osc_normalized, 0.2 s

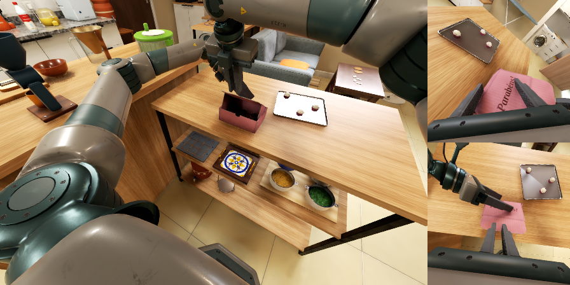R 575 250 180, 38 1 -92, 1 -100 0, 16. L 687 242 91, 1 -79 -61, -66 -47 58, 89. Base. Camera 122 46 442, 57 37 -74, 54 -84 0

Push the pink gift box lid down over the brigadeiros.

[-0.063, 0.003, -0.084, -0.002, -0.057, 0.001, 0.75, 0.000, 0.000, 0.000, 0.000, 0.000, 0.000, -0.40, 0.000, 0.000, 0.000]
